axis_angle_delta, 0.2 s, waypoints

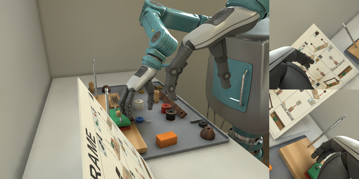R 546 77 99, 0 1 -100, 95 31 0, 68, tips 15 4 125, 22 87 126, 4 87 125. L 502 306 256, 0 0 -100, -100 0 0, 96, tips 15 12 123, 21 -106 124, 4 -106 125. Base. Camera 709 595 384, -26 -89 -37, -96 28 -1

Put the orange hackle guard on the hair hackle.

right position: -3.7 4.0 -1.2; rotation: -0.11 0.03 -0.99 6.6; gripper: 7.0; thumb: 0.0 0.0 0.0; index: 0.0 0.1 0.0; middle: 0.0 0.1 0.0
left position: 0.0 0.0 0.0
base: 0.0 0.0 0.0
